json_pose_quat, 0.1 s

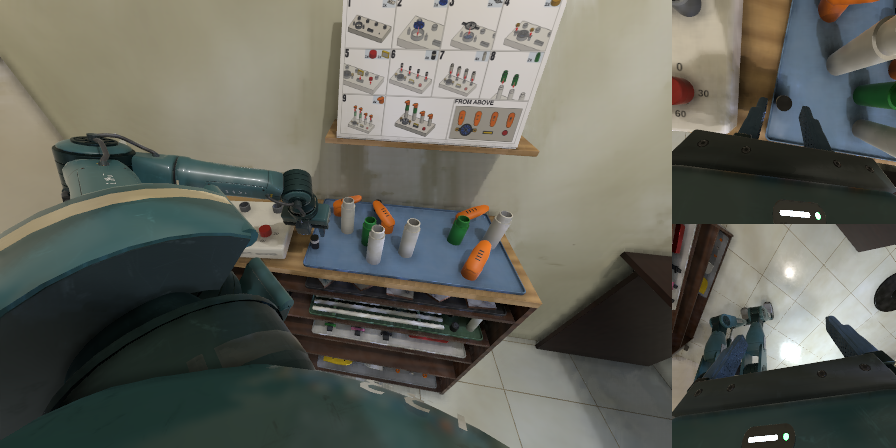R 282 -361 257, 0 0 -100, 0 -100 0, 110. L 349 474 78, 30 25 -92, 64 -76 0, 45. Base. Head 49 41. Camera 84 64 529, 49 57 -66, 76 -65 0
{"right": {"position": [0.282, -0.361, 0.257], "rotation": [0.000, -1.000, 0.000, 0.000], "gripper": 0.110}, "left": {"position": [0.349, 0.474, 0.078], "rotation": [0.066, -0.921, -0.337, -0.185], "gripper": 0.045}, "base": [0.000, 0.000, 0.000], "head": [0.862, 0.720]}

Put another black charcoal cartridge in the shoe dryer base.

{"left": {"position": [0.351, 0.476, 0.070], "rotation": [0.068, -0.920, -0.336, -0.189]}, "head": [0.860, 0.720]}
